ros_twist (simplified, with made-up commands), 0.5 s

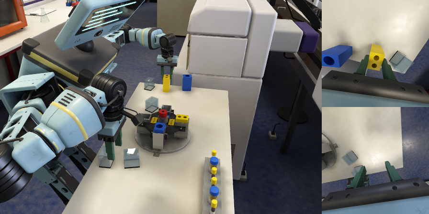R 329 -319 196, 0 1 -100, -1 -100 -1, 55. L 360 464 88, -1 0 -100, -100 -8 1, 36. Base. Camera 575 -911 727, -15 84 -52, 98 18 1

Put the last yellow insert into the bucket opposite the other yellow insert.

right_twist: {linear: {x: 0.000, y: 0.000, z: 0.000}, angular: {x: 0.00, y: 0.00, z: 0.00}}
right_gripper: {position: 0.055}
left_twist: {linear: {x: 0.000, y: -0.022, z: 0.052}, angular: {x: 0.01, y: 0.00, z: 0.08}}
left_gripper: {position: 0.026}
cmd_vel: {linear: {x: 0.000, y: 0.000}, angular: {z: 0.000}}
